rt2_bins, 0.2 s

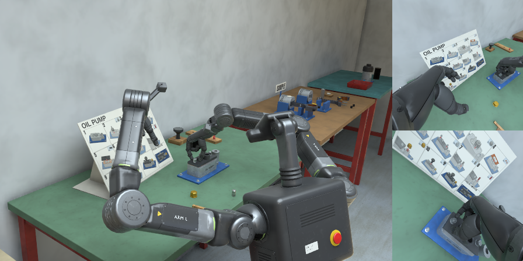R 596 52 84, -1 -2 -100, 86 51 -1, 11, tips 14 28 124, 15 64 125, 6 44 70, -10 40 63, -21 40 57. L 458 331 260, 8 -50 -87, -99 -17 1, 70, tips 15 -4 125, 24 -89 126, 6 -89 126, -10 -40 66, -22 -39 60. Base. Camera -636 844 714, 80 -51 -33, -52 -85 5

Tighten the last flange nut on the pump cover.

0 128 129 128 128 128 202 227 128 128 128 128 129 128 128 128 128 128 128 129 128 128 129 128 128 128 128 128 128 68 128 128 128 128 128 128 128 128 128 128 128 128 128 128 128 128 128 128
